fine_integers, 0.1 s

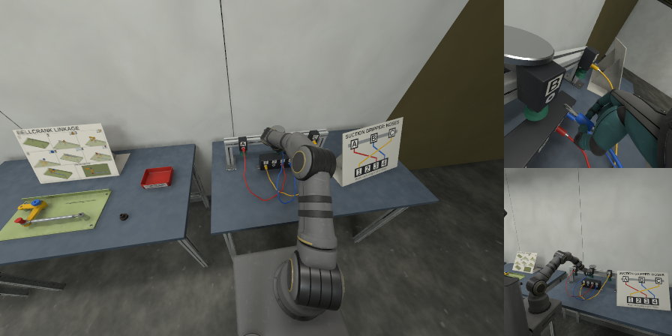R 628 -113 161, 28 2 -96, 0 -100 -2, 5, tips 16 25 91, 15 46 92, 5 38 53. Base. Head -9 49. Camera 18 147 783, 65 -10 -75, -15 -99 0
62834,-11306,16138,-30940,-33,-4385,469,1566,2498,9085,1547,4624,9201,537,3830,5255,0,0,0,-1501,8495

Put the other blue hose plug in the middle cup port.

63490,-11155,16131,-30870,-390,-5114,0,1539,2828,8874,1680,3884,8785,537,3836,5252,-7,-1,-1,-1497,8496
